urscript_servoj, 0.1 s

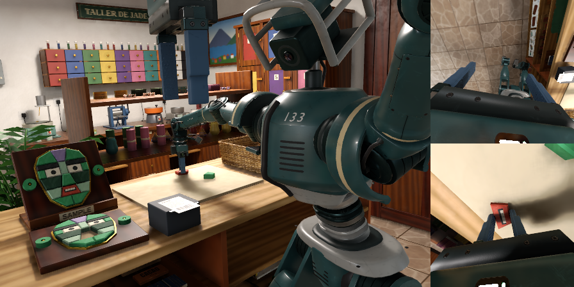R joints 57 97 -91 35 -59 75 119, 135 -813 34, 0 0 -100, 10 99 0, 32. L joints -27 142 58 82 134 -109 37, 409 253 423, 0 0 -100, 0 -100 0, 110. Torso joints 377. Base. Camera 522 657 438, -35 -92 -19, -93 36 -5
servoj([0.9937, 1.6964, -1.5929, 0.6123, -1.0242, 1.3030, 2.0839]) # right
rq_move(180) # right
servoj([-0.4775, 2.4707, 1.0103, 1.4268, 2.3363, -1.8972, 0.6435]) # left
rq_move(0) # left
set_torso([0.377])
set_base([0.000, 0.000, 0.0000])

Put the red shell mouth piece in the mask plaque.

servoj([0.9932, 1.7169, -1.5391, 0.6349, -1.0721, 1.3287, 2.0973]) # right
rq_move(255) # right
servoj([-0.4769, 2.4692, 1.0102, 1.4272, 2.3360, -1.8976, 0.6430]) # left
set_base([0.000, 0.000, 0.0001])
